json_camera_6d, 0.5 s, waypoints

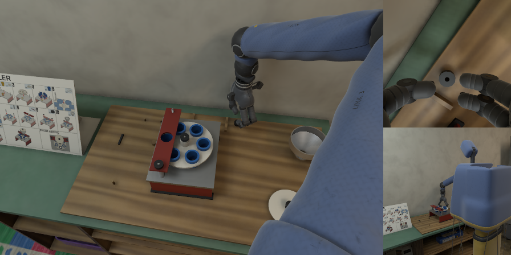R 188 -40 1095, 4 62 79, 39 71 -58, 31, tips 0 -27 158, 15 26 160, -15 26 160. Camera 907, -4 -61 -79
{"arm": {"position": [0.188, -0.040, 1.095], "rotation": [0.921, -0.330, 0.209, 0.388, 0.714, -0.583], "gripper": 0.031, "thumb": [0.000, -0.027, 0.158], "index": [0.015, 0.026, 0.160], "middle": [-0.015, 0.026, 0.160]}}

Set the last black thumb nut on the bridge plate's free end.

{"arm": {"position": [0.187, -0.032, 1.107], "rotation": [0.921, -0.330, 0.206, 0.386, 0.718, -0.579], "gripper": 0.035, "thumb": [0.000, -0.029, 0.158], "index": [0.015, 0.028, 0.160], "middle": [-0.015, 0.028, 0.160]}}
